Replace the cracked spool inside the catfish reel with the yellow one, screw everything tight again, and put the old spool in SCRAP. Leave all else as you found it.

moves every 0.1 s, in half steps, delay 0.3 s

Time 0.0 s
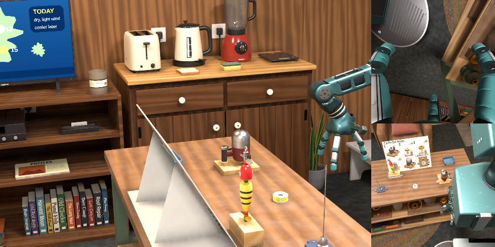C517 R623675719500600500400500493148t500416653i573542653m427542653e665591727

hold
B503500495
B512500482
B523499464
B534498448
R491504503 B541498437
B546497432
B545497431
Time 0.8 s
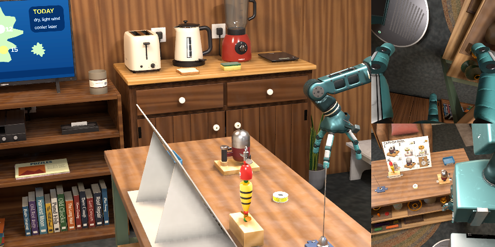C517 R617675725499600500400499500148t500416653i573542653m427542653e660591729

B541498437
B534498449
B525499462
B513499481
R504498497
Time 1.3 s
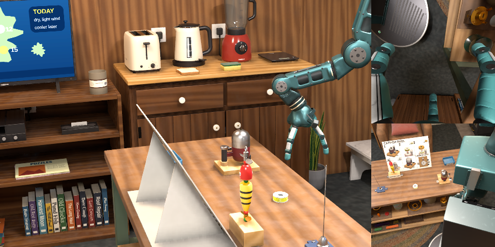C517 R596675745500600500402500521148t500416653i573542653m427542653e639591740

hold
hold
hold
hold
R479488505504512512500t500501500i499500500m501500500
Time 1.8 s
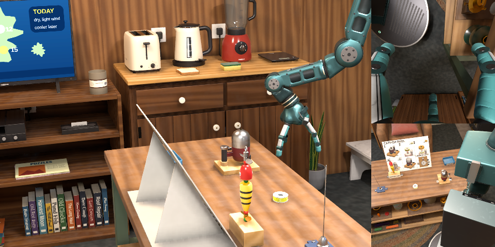C517 R591675752500600500404500528148t500416653i573542653m427542653e633591745

R461470508508528527500t500507500i494497500m506497500
R447440508510546541500t500512500i490494500m510494500
R440412507510560545500t500511500i491495500m510494500
R444390502506572544500t500508500i491495500m509495500
R453378495499578536500t500505500i491495500m509495500
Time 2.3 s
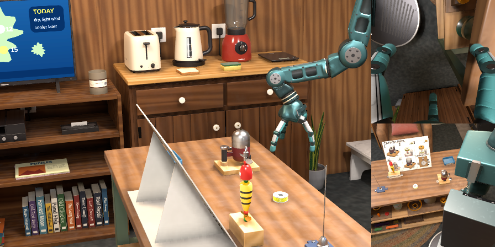C517 R585671753488599504409487540142t500420653i569540653m431540653e637591744

R463372483490580528500t500505500i491495500m509495500
R469372470485582520500t500506500i491495500m509495500
R473378453481584511500t500507500i491495500m509495500
R475388439480586499500t500508500i491495500m510494500
R474410429482586486500t500508500i490494500m510494500
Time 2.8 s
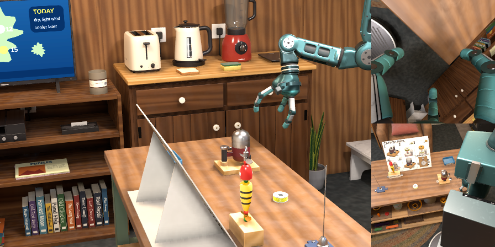C517 R573641752467592522461465585111t500433653i554531653m446531653e648593742

R471438421485584478500t500508500i496498500m504498500
R462470417490584471500t500508500i496498500m504498500
R453496412493582469500t500508500i497498500
R434516408493578479500t500499499i498499499
R420526406493570493500t500506499i488493498m512493498
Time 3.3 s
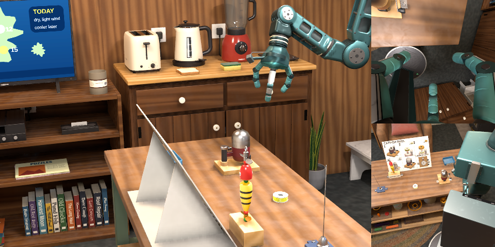C517 R566618735493596526530477593085t500445653i543525653m458524653e635591740

R413530412492560503500t500503500i499500500m501500500
R415530417491552509500t500507500i494497500m506497499
R432526435492540511500t500501500i505503500m495503500
R451518454493526511500i504502500
R475510477495512509500
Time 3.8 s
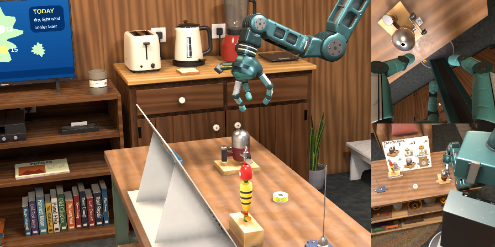C517 R548623712519597515576476560070t500453652i536521652m464521652e613583731

hold
hold
hold
R502522500502500500500t500503500i498499500m502499500
R502544498502500498500t500505500i496498500m504498500
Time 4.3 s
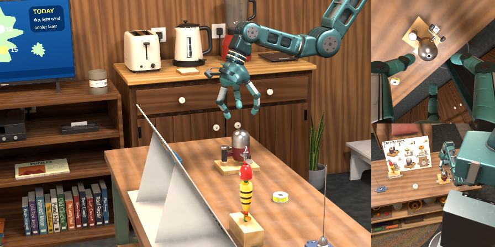C517 R539626703516598508586482548075t500454652i540523652m461523652e607579726

R503560495
R501564496500500498500t500505500i496498500m504498500
R502566498t500505500i496498500m504498500
R500562500t500505500i496498500m504498500
R500550502t500505500i496498500m504498500
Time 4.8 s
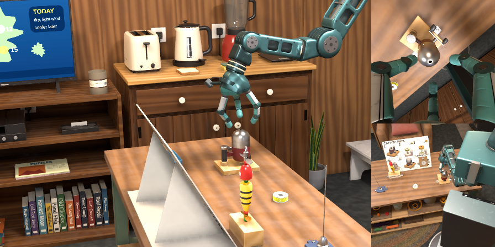C517 R540635703517598509586481547068t500458652i537521652m464521652e608579726

R500534502t500499500i496498500m504498500
R502518502t500499500i496498500m504498500
Ri496498500m504498500
Ri496498500m504498500
Ri499499500m499500500
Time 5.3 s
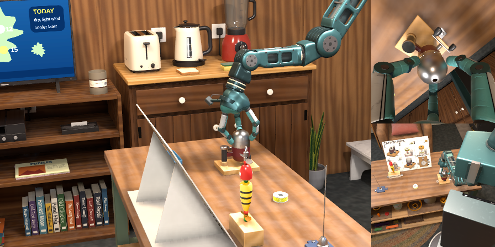C517 R540648703517598509586481547057t500462652i531518652m469518652e607579726

Rt500506499i493496498m506496498
R498500500500496500500t500513497i486492495m514492495
R500500498500472500500t500517495i481489492m520488492
R500500498500444500500
R502498498500414500500
R504498497500392500500
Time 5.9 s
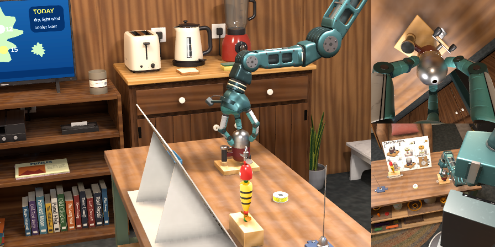C517 R540648703517598509585481548052t500463652i528516652m471517652e607579726

R504500497500382500500
R504498499500382498500
R506498499500382498500
R506500499500382500500
R506498501500382500500
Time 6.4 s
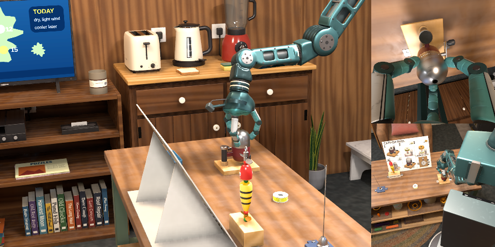C517 R540648703505598519529481594051t500464652i528516652m472516652e605577727

R506498501502382498500
R506500501502382498500
R507498503502382498500
R507498503502382500500
R507498505502382500500
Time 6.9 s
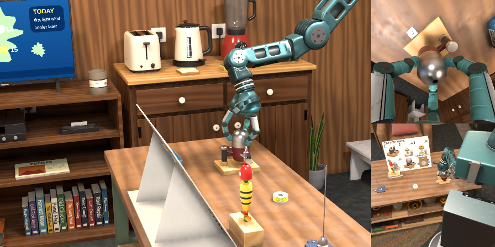C517 R540648703486598514433481572051t500464652i528516652m472516652e597571725

R507498505502382500500
R505498505502380500500
R505498505502380500500
R505498505502382502500
R503500506502382502500
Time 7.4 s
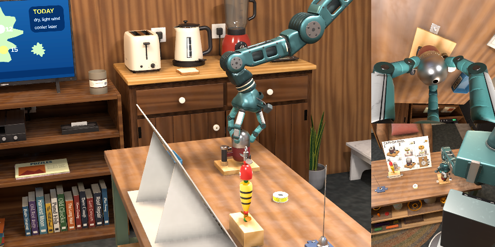C517 R539648702481598494405480478051t500464652i528516652m472516652e593566721

R503500506502382502500
R501498506502382502500
R501500506502380502500
R501500504500380502500
R501498504500382502500
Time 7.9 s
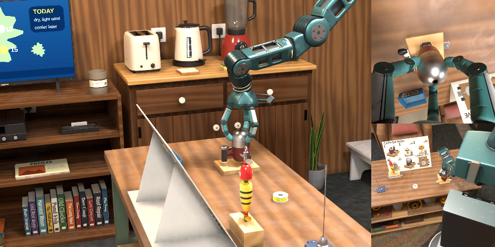C517 R540648702495598481472480406051t500464652i528516652m471516652e597569720

R499500504500382502500
R498500502500380502500
R500498502498380502500
R500500502498386502500
R498500500498406502500
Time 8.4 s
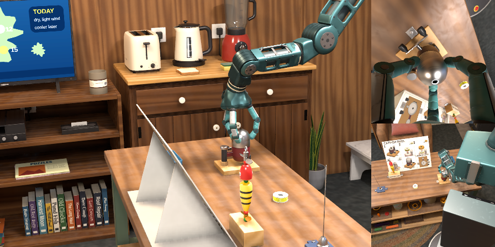C517 R540648702515598486568480429051t500464652i528516652m472516652e604575722

R498500500498432502500
R498500502500464502500
R498500502500488502500
hold
hold
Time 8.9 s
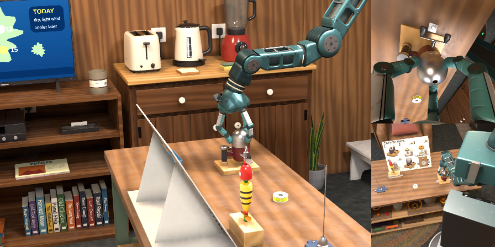C517 R540648703520598502598480508051t500464652i528516652m472516652e607578725

Rt500507498i490495497m510494497
Rt500499500i500500501m501500500
Ri501500500m499500500
R498500500500502500500t500499500i501501500m499501500
R500500500500504500500t500498500i502501499m499501500
R500500500500510500500t500497500i502501500m498501500
R500500502500532500500t500494500i507504500m493504500
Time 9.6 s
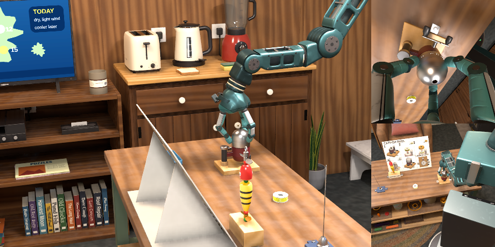C517 R540648703519598503597481513054t500462652i529517653m470517652e608579725

R500500502500558500500t500496500
R500498502500586500500t500499500m496502500
R500498502500606500500
R500500502500616500500
R502502502500618500500
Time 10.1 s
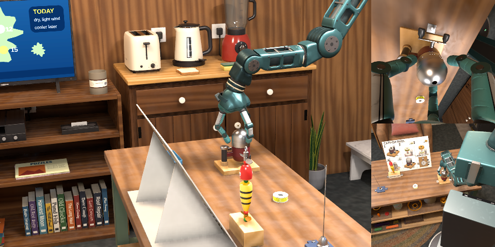C517 R540648703519598498598481491066t500457652i535520653m464521653e608578725

R500500500502616500500
R502500500502616500500
R502498500500616500500
R502500500500618500500
R502500500500618500500
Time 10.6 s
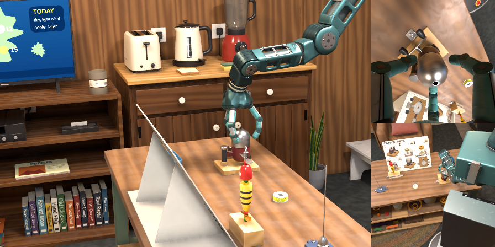C517 R540648703509598483545481413068t500457652i536521653m463521652e603575721

R502498500500616498500
R502498500500616498500
R500498498500616500500
R500500498500616500500
R500500498500616500500
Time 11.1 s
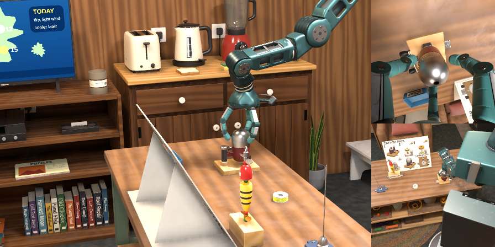C517 R540648703489598484448480417068t500457652i537521653m463521652e596568720

R500500500500616498500
R500500500500618500500
R498500498498618500500
R498500498498616500500
R498500500500616500500
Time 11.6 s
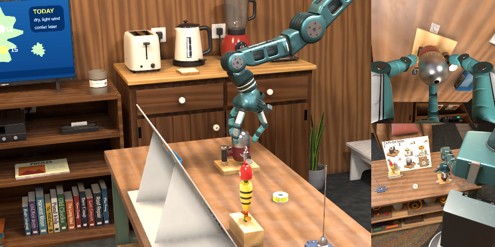C517 R540648703481598501402481503068t500457652i537521653m463521652e593566722

R498500500500616500500
R498500500500618500500
R498500500500618500500
R498500500500616502500
R498500500500616502500
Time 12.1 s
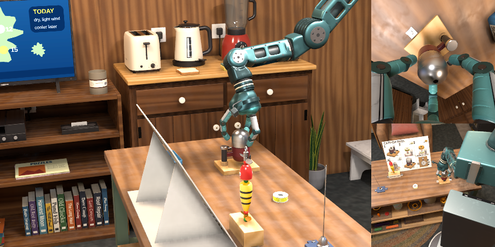C517 R540648703491598518454480586068t500457652i537521653m463521652e598572725

R500502500500616502500
R498500500500612502500
R498500500498592502500
R498500500498566502500
R502502500500536500500
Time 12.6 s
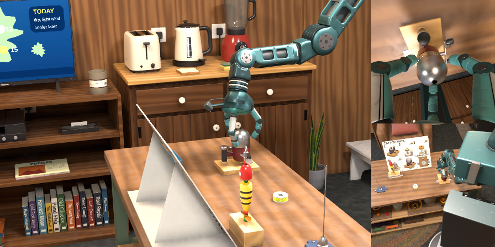C517 R540648703511598517552480583068t500457652i537521653m463521652e605577727

hold
hold
hold
R500498500t500504500i496497500m504497500
hold
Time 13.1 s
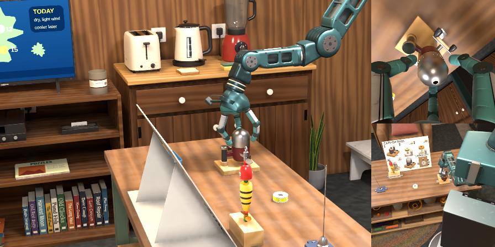C517 R539648703517598509586481547068t500457652i537521653m463521652e607578726

Rt500504500i496497500m504497500
Rt500504500i496497500m504497500
Rt500504500i496497500m504497500
Rt500504500i496497500m504497500
Rt500499500i499499500m500500499
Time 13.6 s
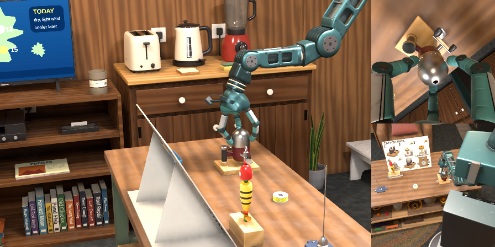C517 R539648703517598509586481548059t500462652i532519653m467519653e607578726

Rt500504499i495497498m506497498
Rt500508498i489494496m511493496
R500500500500496500500t500512497i486492495m515491495
R502500500500472500500
R502498500500444500500
R502498500500414498500
R504500499500394498500
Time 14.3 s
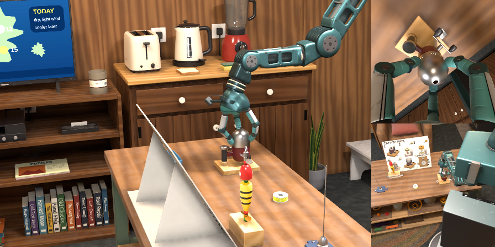C517 R539648703516598510584481550052t500464652i529517652m470517652e607578726

R504500499500384500500
R504498501500382500500
R504498501500382498500
R504500501500384498500
R505500503500382500500
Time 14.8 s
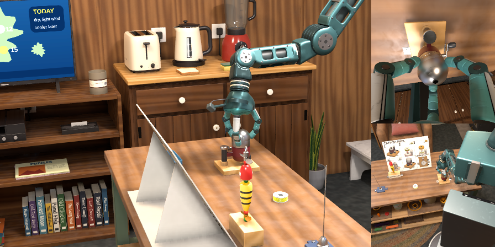C517 R540648702503598519518481596052t500464652i529517652m470517652e604577727

R505498503502382500500
R505498503502382498500
R503500506502382498500
R503498506500382500500
R503498506500384500500
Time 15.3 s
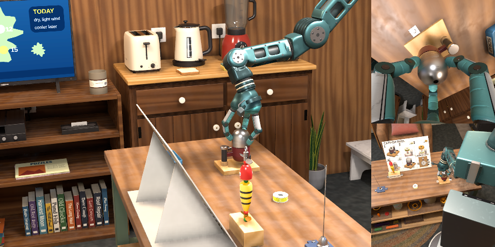C517 R540648702485598512425480564052t500465652i529517652m470517652e597571725

R501498506502384500500
R501498506502382500500
R499498504502382500500
R499500504502382502500
R499500504500382502500
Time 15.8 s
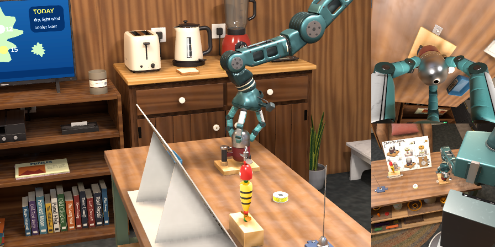C517 R540648702482598493408481467052t500465652i529517652m470517652e593566721

R499498504500382502500
R496500503500382502500
R496500503500382502500
R496498503500382502500
R496500501498382502500
